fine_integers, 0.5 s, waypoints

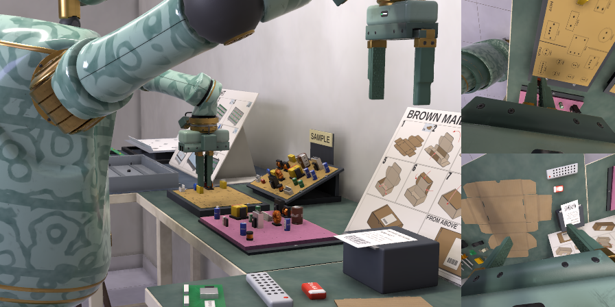R 508 -425 322, 0 0 -100, 0 100 0, 110. L 409 277 81, 0 -1 -100, 100 9 0, 6. Base. Camera 26 -1262 374, 28 95 -14, 96 -28 0
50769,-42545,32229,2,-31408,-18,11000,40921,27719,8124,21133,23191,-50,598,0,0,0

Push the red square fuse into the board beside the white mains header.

50751,-42530,32244,1,-31415,0,11000,40234,39987,6984,21161,23235,25,0,-1,-1,-1
